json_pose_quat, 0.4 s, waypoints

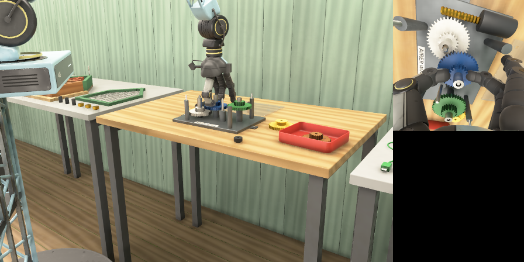R 669 215 65, 2 3 -100, 64 77 4, 29, tips 0 -28 158, 30 95 176, 0 24 160, -30 94 176. Base. Camera 354 -1092 387, 17 94 -30, 98 -19 -3
{"arm": {"position": [0.669, 0.215, 0.065], "rotation": [0.004, 0.338, 0.941, 0.018], "gripper": 0.029, "thumb": [0.000, -0.028, 0.158], "index": [0.030, 0.095, 0.176], "middle": [0.000, 0.024, 0.160], "ring": [-0.030, 0.094, 0.176]}, "base": [0.000, 0.000, 0.000]}

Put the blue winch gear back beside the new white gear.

{"arm": {"position": [0.669, 0.216, 0.054], "rotation": [0.004, 0.334, 0.942, 0.018], "gripper": 0.015, "thumb": [0.000, -0.023, 0.156], "index": [0.030, 0.096, 0.176], "middle": [0.000, 0.017, 0.157], "ring": [-0.030, 0.095, 0.176]}}
